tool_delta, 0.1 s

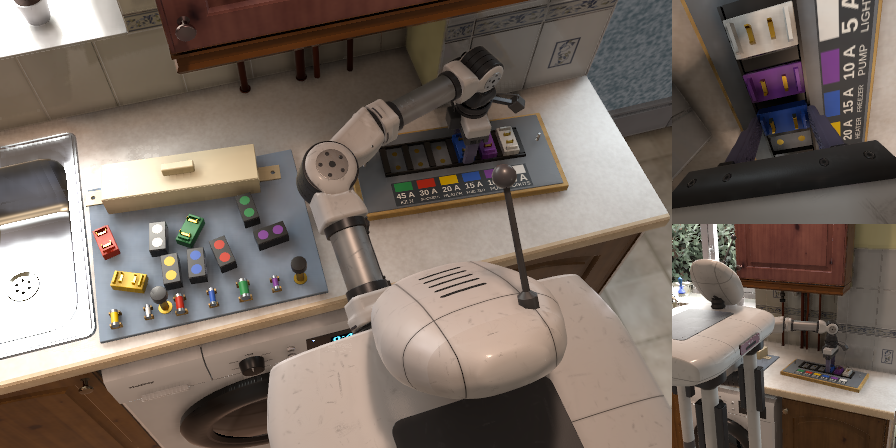R 251 1205 905, 1 100 0, 18 0 -98, 61. Base. Camera 1252, -1 86 51, 100 1 0

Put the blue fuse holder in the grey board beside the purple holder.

R500500501499500500515 B500500500
